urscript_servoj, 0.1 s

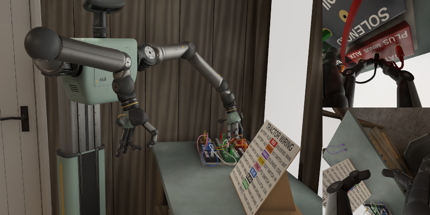R joints 106 40 -107 135 -72 -18 -14, 457 -130 235, 36 10 -93, -89 -28 -37, 22, tips 0 -21 129, 23 100 131, 0 19 131, -23 101 131. L joints 27 100 -82 76 -14 23 4, 318 761 68, 37 1 -93, -13 99 -5, 6, tips 0 13 144, 23 -88 140, 0 -11 146, -23 -87 140. Torso joints 857. Base. Camera 1290 -961 606, -66 73 -19, 74 68 1
servoj([1.8453, 0.6983, -1.8649, 2.3545, -1.2616, -0.3066, -0.2473]) # right
rq_move(211) # right
set_thumb([0.000, -0.021, 0.129]) # right
set_index([0.023, 0.100, 0.131]) # right
set_middle([0.000, 0.019, 0.131]) # right
set_ring([-0.023, 0.101, 0.131]) # right
servoj([0.4697, 1.7423, -1.4267, 1.3192, -0.2465, 0.4081, 0.0638]) # left
rq_move(243) # left
set_thumb([0.000, 0.013, 0.144]) # left
set_index([0.023, -0.088, 0.140]) # left
set_middle([0.000, -0.011, 0.146]) # left
set_ring([-0.023, -0.087, 0.140]) # left
set_torso([0.857])
set_base([0.000, 0.000, 0.0000])

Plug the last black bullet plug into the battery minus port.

rq_move(210) # right
set_index([0.023, 0.103, 0.128]) # right
set_ring([-0.023, 0.103, 0.129]) # right
servoj([0.4698, 1.7398, -1.4291, 1.3171, -0.2433, 0.4093, 0.0646]) # left
rq_move(208) # left
set_thumb([0.000, 0.022, 0.146]) # left
set_index([0.023, -0.101, 0.131]) # left
set_middle([0.000, -0.020, 0.147]) # left
set_ring([-0.023, -0.100, 0.131]) # left
